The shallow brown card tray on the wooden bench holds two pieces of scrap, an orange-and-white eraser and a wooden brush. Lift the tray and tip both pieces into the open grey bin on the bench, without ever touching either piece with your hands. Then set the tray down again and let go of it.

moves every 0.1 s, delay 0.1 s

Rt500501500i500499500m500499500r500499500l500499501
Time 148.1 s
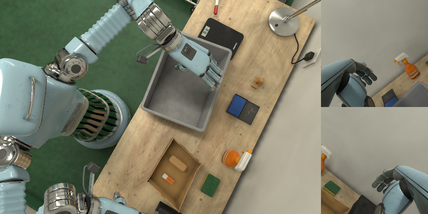C582 R482671198500600500587500451108t516523626i525655627m507655627r489656622l472656603e401654164 L529672300500600500413500549108t516477626i525345627m507345627r489344622l472344603e477678370

R502504504500499499500t500508502i500488500m500488500r500488500l501493503 L500499502
R506512509499499498500t500510502i500488500l500491503 L500499504
R510523516497498496500t500510500i500488500m500488500r500488500l500489501 L500498509
R514533522496496494500t500512500i500488500m500488500r500488500l500489499 L500497513
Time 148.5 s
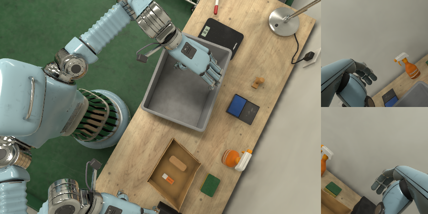C582 R485677202503600498588496453094t516533628i525643627m506643627r489643622l473645607e403656164 L529672302500600500413500549108t516477626i525345627m507345627r489344622l472344603e476679370

R515539524496495493500t500510499i500488500m500488500r500488500l500489499 L500497517
R515542523495494492500t500508499i500488500m500488500r500488500l500489500 L500496521
R513544521495494492500t500507499i500488500m500488500r500488500l500488500 L501495523
R512546520496495492500t500509500i500488500m500488500r500488500l500488500e517528502 L501495525
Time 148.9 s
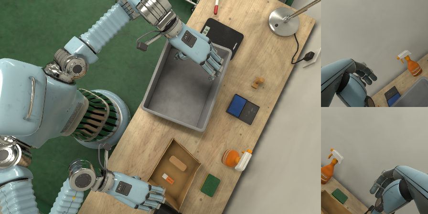C582 R492695212516598491591482461068t516542628i525627627m506627627r489627622l473630606e412667165 L530670311500600499413500549108t516477626i525345627m507345627r489344622l472344603e475682372

R511547518496495492500t500511500i500495500m500495500r500495500l500495500e516530503 L500495526
R509547517496495493500t500512500i500495500m500495500r500495500l500496500e515534504 L500495526e491499509
R508548515497495494500t500512499e512536504 L501494525e490496509
R507548513497496494500t500501500i500497500e510537505 L500494523e492497507
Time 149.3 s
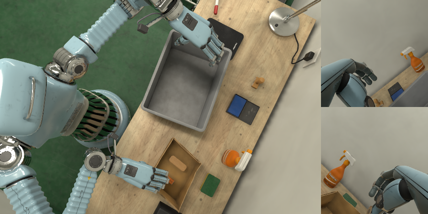C582 R496714219526596487591471469048t516554628i525619627m506620627r489620622l473623606e417678166 L530668321500600499413500549108t516477626i525345627m507345627r489344622l472344603e473684374

R506547510497497494500t500506500i500493499m500495499l500499500e508537506 L501496520e492497507
R505544507498497495500t500503500i500498500m500499500e504534507 L501496518e493497506
R503536505498498497500t500510499i500496500m500498500 L500496514
R501525503t500501500i500503501m500502501 L499497509
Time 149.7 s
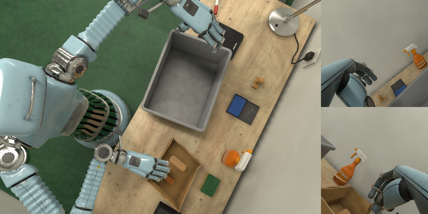C582 R499734223534593485589463474038t516561628i525614627m506616627r489618622l473621606e421693169 L530666330500600500413500549108t516477626i525345627m507345627r489344622l472344603e469683377

R501514501500499499500t500499500i500503500 L500499504
hold
R499500499500500500500 L499499500
R499499500
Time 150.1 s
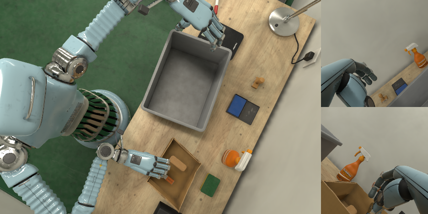C582 R500739223535592484589462476039t516561627i525617627m506617628r489618622l473621606e420699170 L530666332500600500413500549108t516477626i525345627m507345627r489344622l472344603e469683377

Ri500499500m500499500r500499500l500499500
R501504499t500504499i500495500m500495499r500495500l500495500
R501511498
R501520498t500504499i500495500m500495500r500495500l500495500e499510502
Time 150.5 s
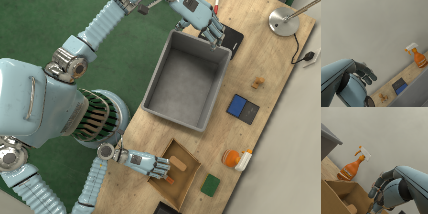C582 R500742223535592484589462475033t516564627i525613627m506613627r489614622l473617606e420701170 L530666332500600500413500549108t516477626i525345627m507345627r489344622l472344603e469683377

R501529498t500505500i500495500m500495500r500495500l500495500e499514503
R501533498t500505501i500495500m500495500r500495500l500495500e498518504
R500532499t500505500i500495500m500495500r500495500l500495500
R499524500t500505499i500495500m500495500r500495500l500495500
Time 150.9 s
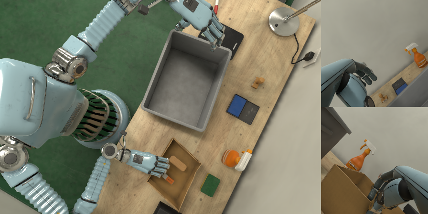C582 R501754222535592484589462476022t516570627i525608627m506608627r489609622l473612606e420706171 L530666332500600500413500549108t516477626i525345627m507345627r489344622l472344603e469683377

R499516500i500495500m500495500r500495500l500495500
R499509500i500495500m500495500r500495500l500495500
Rt500501500i500495500m500495500r500495500l500495500
Ri500495500m500495500r500495500l500495500
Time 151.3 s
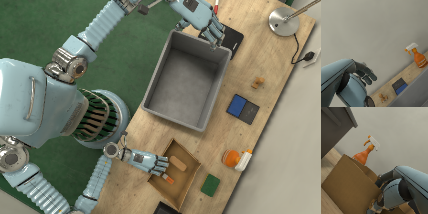C582 R500760222535592484589462476009t517575627i525601627m506601627r489602623l472605606e419711173 L530666332500600500413500549108t516477626i525345627m507345627r489344622l472344603e469683377

R500500500t500503500i500495500m500495500r500495500l500495500
Rt500505500i500495500m500495500r500495500l500495500
Ri500501500m500495500r500495500l500495500
Rt500498500i499498499m500501500r500495500l500495500
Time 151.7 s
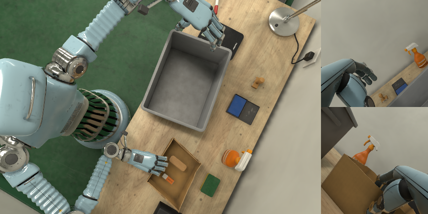C582 R501760222535592484589462475003t516577627i525597628m506595627r489597623l472599606e419711173 L530666332500600500413500549108t516477626i525345627m507345627r489344622l472344603e469683377

Rt500504497i498493497m500500499
Rt501511495i498488496m500498498
R499500500500500501500t501514494m500496498
hold
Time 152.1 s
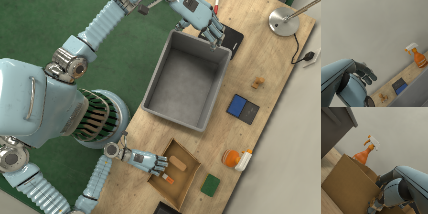C582 R500760222535593484589462475000t516578625i524595627m506594626r489592622l472595606e419711173 L530666332500600500413500549108t516477626i525345627m507345627r489344622l472344603e469683377

R500499500i498490497
Rr500497499l500499500
hold
R500496500
R500491500
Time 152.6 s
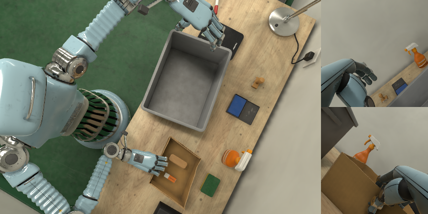C582 R500760222534593484590463475000t516579624i524595626m507594625r489592622l472595606e419711173 L530666332500600500413500549108t516477626i525345627m507345627r489344622l472344603e469683377

R499483500e502489498
R499474500e503483496
R500468500t502510496e503481496
R500465500r500499499e503480496
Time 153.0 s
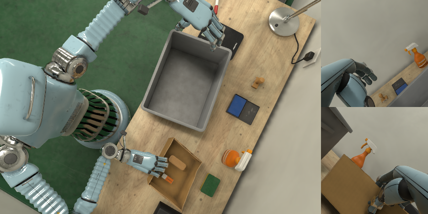C582 R500751222534593485590463475000t516579624i524596627m507594626r489591622l472595606e419707171 L530666332500600500413500549108t516477626i525345627m507345627r489344622l472344603e469683377

R500468500l501499499e503481496
R500476500t501510497m500498499e502486498
R500486500500500499500e501492499
hold
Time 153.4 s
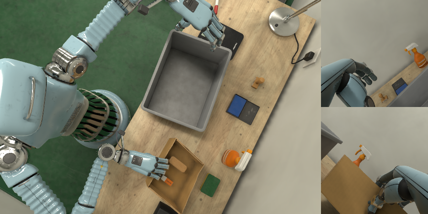C582 R501739222534593485590463475000t517579623i524596627m507593625r489591622l472595606e420699170 L530666332500600500413500549108t516477626i525345627m507345627r489344622l472344603e469683377

hold
hold
R499496500
R499485500501500499500
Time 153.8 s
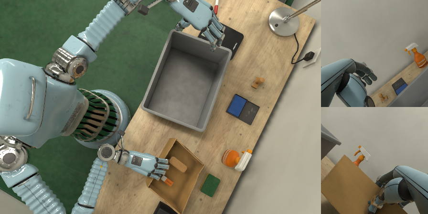C582 R501739222534593485590463475000t517579623i524596627m507593625r489591622l472595606e420698170 L530666332500600500413500549108t516477626i525345627m507345627r489344622l472344603e469683377

R499472500502500498500
R501460501504499498500t500509498m499497499e497476495
R503451503506498498500e497469495
R506448505508499498500e499470498
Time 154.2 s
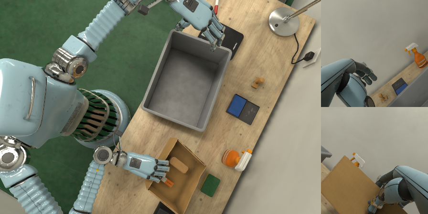C582 R501725223536593490589463474000t517579624i524596627m506593625r489591622l472595606e420692168 L530666332500600500413500549108t516477626i525345627m507345627r489344622l472344603e469683377

R508448508509498497500e499474499
R511449510510498497500e501477501
R513451513511497497500e503480503
R516454517513497496500e506483505
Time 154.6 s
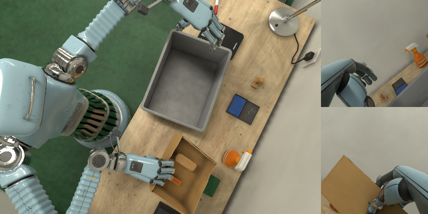C582 R506702228539592505589464471000t517579624i524596627m506593626r489591622l472595606e419680168 L530666332500600500413500549108t516477626i525345627m507345627r489344622l472344603e469683377

R517456521514497496500
R516461524515497496500
R515465527517496496500
R513470530518496496500
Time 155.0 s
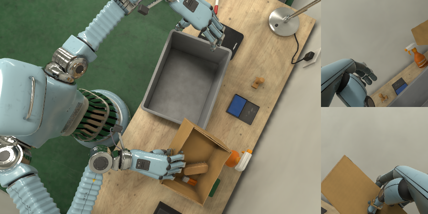C582 R513684239541587528589468468000t517579624i524596627m506593626r489591622l472595606e424674172 L530666332500600500413500549108t516477626i525345627m507345627r489344622l472344603e469683377

R510476531517496496500
R507481532517496497500e516506514
R504485532518496497500e515505515
R500489532518497497500
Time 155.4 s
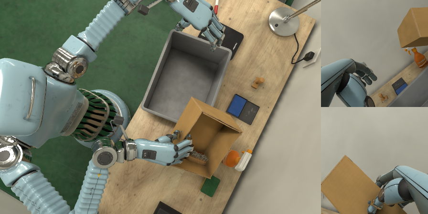C582 R517672256541572556590475465000t517579624i524596627m506593626r489591622l472595606e433675179 L530666332500600500413500549108t516477626i525345627m507345627r489344622l472344603e469683377

R497492532517496498500
R496495532517496498500
R494498530518496498500
R493501528518496499500
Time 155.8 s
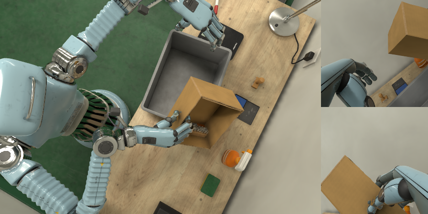C582 R516670270539556573592483464000t517579624i524596627m506593626r489591622l473595606e438681184 L530666332500600500413500549108t516477626i525345627m507345627r489344622l472344603e469683377

R493502526518496499500
R493504524518496499500e506526513
R494505521518496500500
R494507517518496500500
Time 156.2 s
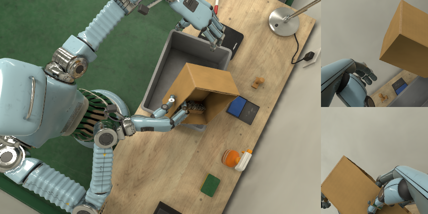C582 R513670283533530589594494467000t517579624i524596627m506593625r489591621l473594606e442695192 L530666332500600500413500549108t516477626i525345627m507345627r489344622l472344603e469683377

R495509514518496500500t500508497i499489495m500497498r500499500
R496510511518496500500
R497511508517497501500
R497512505517497501500e491535509
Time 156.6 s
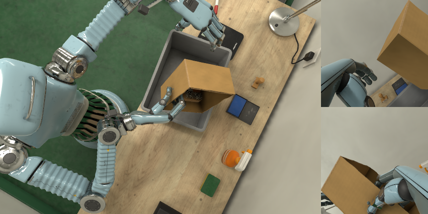C582 R511673288528508596596503471000t516578624i525595627m506592624r489590621l473594606e441708196 L530666332500600500413500549108t516477626i525345627m507345627r489344622l472344603e469683377

R498513503518496501500e487535508
R499514500518496502500
R499514497518496502500
R500516495518496502500
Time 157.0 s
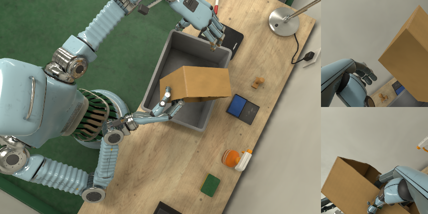C582 R510679289522479595597514480000t516578624i525595626m506592624r489590621l473594606e433728201 L530666332500600500413500549108t516477626i525345627m507345627r489344622l472344603e469683377

R501516493518496502500
R502516491518496503500
R503516489517497503500
R503517488517497503500
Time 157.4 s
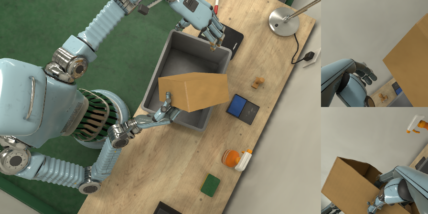C582 R511685284519455587597523491000t516578624i525595626m506592624r489590621l473594606e424741205 L530666332500600500413500549108t516477626i525345627m507345627r489344622l472344603e469683377

R504517488517496504500
R504516488517496504500
R504514489516497503500
R503511492512498503500
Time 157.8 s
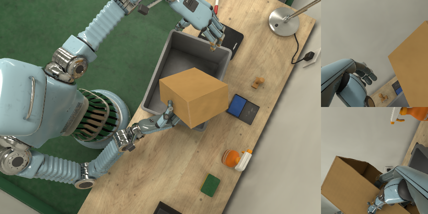C582 R513691279517437576596529502000t516578624i525594626m506592624r489590622l473594606e418746207 L530666332500600500413500549108t516477626i525345627m507345627r489344622l472344603e469683377

R502507495507499502500
R501504497504499501500
hold
hold
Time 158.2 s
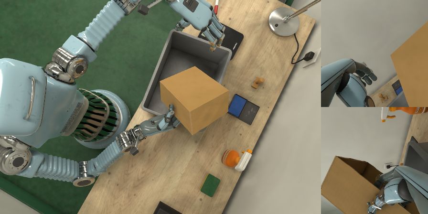C582 R514693277518430569595531508000t516578624i525594626m506592624r489590622l473594606e414749209 L530666332500600500413500549108t516477626i525345627m507345627r489344622l472344603e469683377

hold
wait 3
R499498501
hold
hold
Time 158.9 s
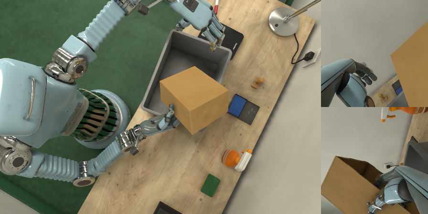C582 R514693277518430570595531507000t516578624i525594626m506592624r489590622l473594606e414749209 L530666332500600500413500549108t516477626i525345627m507345627r489344622l472344603e469683377

hold
R498495502495501499500e505495495
R497490506490502498500r500498499e509491492
R495486509486503497500e513488493
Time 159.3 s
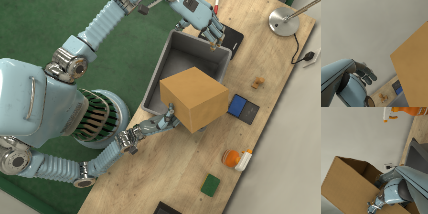C582 R513691279518436574595531504000t516578624i525594626m506592624r489590622l473594606e417747207 L530666332500600500413500549108t516477626i525345627m507345627r489344622l472344603e469683377

R494483512483504496500e516485493
R495482513483504495500
R496482512483503495500
R496482511482503496500
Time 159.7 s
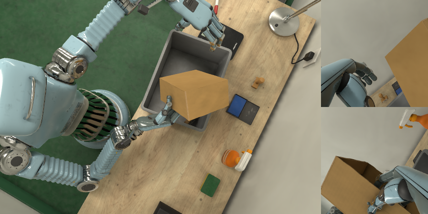C582 R511685285519456588597523491000t516578624i525594626m506592624r489590621l473594606e425740204 L530666332500600500413500549108t516477626i525345627m507345627r489344622l472344603e469683377

R496482510482504497500
R497482508482504497500
R499482506482503497500e521463489
R500483504482503497500e519460487
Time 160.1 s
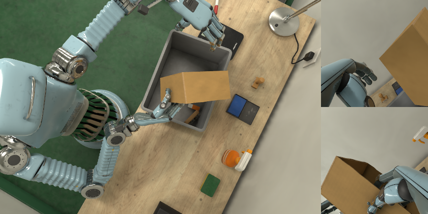C582 R510678289523481596597515480000t516578624i525594626m506592624r489590621l473594606e434725200 L530666332500600500413500549108t516477626i525345627m507345627r489344622l472344603e469683377

R500484501482503498500e517460489
R501485497482503498500
R503486494482503498500
R504487490482503499500
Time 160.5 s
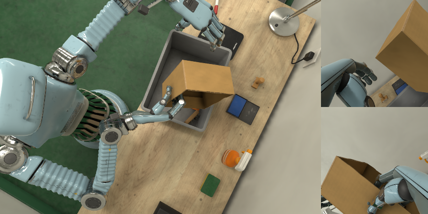C582 R511674289527505596596506473000t516578624i525594626m506592624r489590621l473594606e440712197 L530666332500600500413500549108t516477626i525345627m507345627r489344622l472344603e469683377

R504489487482503500500
R504490483482503500500
R506492480481503500500e497462485
R507494476481504500500e494464485
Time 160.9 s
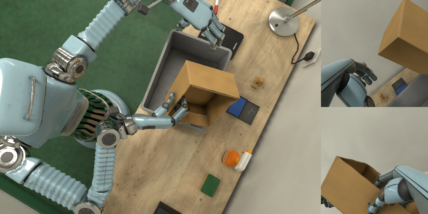C582 R514670281532535588594496467000t516578624i525594626m506592624r489590621l473594606e441691190 L530666332500600500413500549108t516477626i525345627m507345627r489344622l472344603e469683377

R507496472482504501500
R507499469482504502500
R506502467482503502500t502509497r500498498
R504505465482503502500
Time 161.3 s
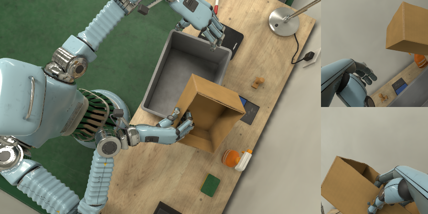C582 R518671267535558573593488464000t516578624i525594626m506592624r489590621l473594606e437680183 L530666332500600500413500549108t516477626i525345627m507345627r489344622l472344603e469683377

R501508464482504502500
R498513464482505503500e485485486
R494517465482504503500
R490523466482504503500
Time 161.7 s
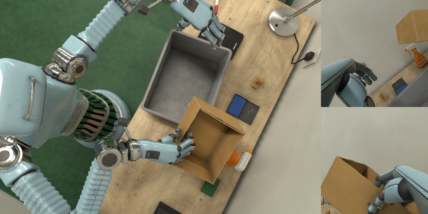C582 R518677252537575555591482463000t517579623i525594626m506592624r489590621l473594606e432675179 L530666332500600500413500549108t516477626i525345627m507345627r489344622l472344603e469683377

R487529468482505504500
R484535471483505504500t500508497r500497498
R482539474484504504500e487505489
R482543478486503504500e489508491
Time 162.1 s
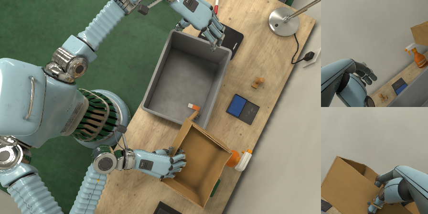C582 R512692237536589530590477462000t517579623i525594626m506592624r489590620l473594606e425675173 L530666332500600500413500549108t516477626i525345627m507345627r489344622l472344603e469683377

R484546483487503504500e494513494
R486548487489503503500e498517498
R488550490490503503500e500521499
R490552493492502503500e502525502
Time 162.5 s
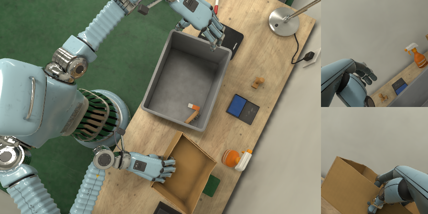C582 R504716227532594509589474462000t517579623i525594626m506592624r489590620l473594606e422683169 L530666332500600500413500549108t516477626i525345627m507345627r489344622l472344603e469683377

R493553496493502502500e504528504
R496553498494502502500e506530507
R498552499495502502500e505531508
R499550499e501530507
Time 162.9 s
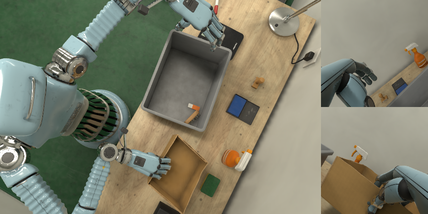C582 R502740226529596499589473462000t517579623i525594626m506592624r489590620l473594606e424696172 L530666332500600500413500549108t516477626i525345627m507345627r489344622l472344603e469683377

R499546500e498528506
R499539501e498524505
R499531501e498519505
R499522500
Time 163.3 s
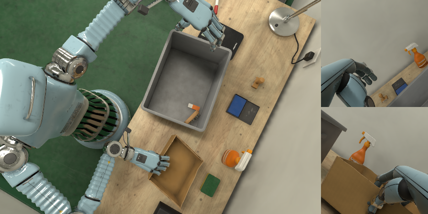C582 R502758226528596498589473462000t517579623i525594626m506592624r489590620l473594606e423707174 L530666332500600500413500549108t516477626i525345627m507345627r489344622l472344603e469683377

R499514500500500500500
R499507500
hold
hold
Rt501509499i499495498m500498499r500498499
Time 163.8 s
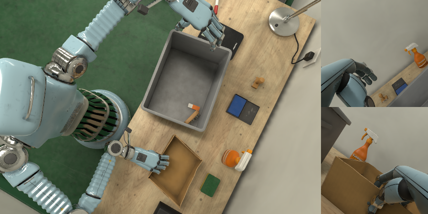C582 R502761226529596498588473462000t516579624i525595626m506593624r489590620l473594606e422709175 L530666332500600500413500549108t516477626i525345627m507345627r489344622l472344603e469683377

R500502499t501500500i500499500m500499500r500499500
Rt500498500i500502500m500502500r500502500l500502500
R500501499t500496500i500504500m500504500r500504500l500505500
Rt499487503i500516500m500513501r500513501l500513501
R500498499t499469504i501531500m500529502r500531502l500530502
R500493500t500474503i499526501m500524503r500526502l500523501
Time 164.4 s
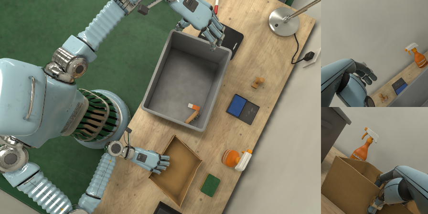C582 R502761226528596498589473462018t516570626i526606627m506602625r489600621l473604607e422709175 L530666332500600500413500549108t516477626i525345627m507345627r489344622l472344603e469683377

R500487500t500484501i499515500m500518501r500516502l501514499
R500479500t500498500m500508500r500510500l500509498
R499471500e504481497
R498464501r500505499e505475496
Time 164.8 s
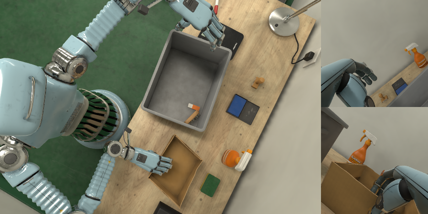C582 R502755226529596498589473462061t516549628i525627627m506625627r489623624l473625607e423707174 L530666332500600500413500549108t516477626i525345627m507345627r489344622l472344603e469683377

R498458501l500502500e504474496
R495461503e503477497
R492467504e503481500
R492477505
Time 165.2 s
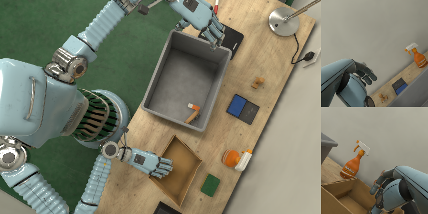C582 R501737227529596499589473462060t516551628i525627627m506627627r489628623l472631606e424694172 L530666332500600500413500549108t516477626i525345627m507345627r489344622l472344603e469683377

R493487505
R496495503
hold
hold
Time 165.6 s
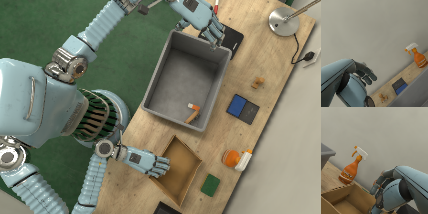C582 R498732228528596498589473462060t516551628i525627627m506627627r489628623l472631606e425692172 L530666332500600500413500549108t516477626i525345627m507345627r489344622l472344603e469683377

hold
hold
hold
hold
